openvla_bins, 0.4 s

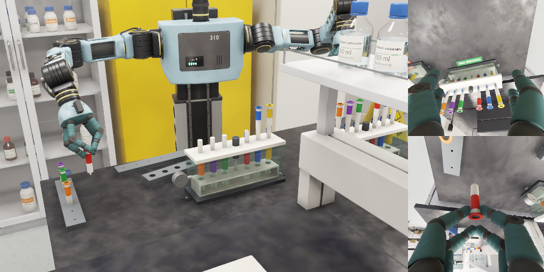R -300 36 1050, 41 91 -9, 75 -28 60, 10, tips 18 -14 130, 19 12 131, -19 5 128, -19 -6 128. L 498 -232 1396, 7 99 13, 98 -9 16, 112, tips 19 66 131, 19 -66 131, -19 -66 131, -19 66 131. Base. Camera 615, -3 -93 -38

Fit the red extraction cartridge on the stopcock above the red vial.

210 98 145 129 120 125 0 128 128 128 128 128 128 128 128 128 128 128 128 128 128 128 128 128 128 255 128 128 128 128 128 128 128 128 128 128 128 128 128 128 128
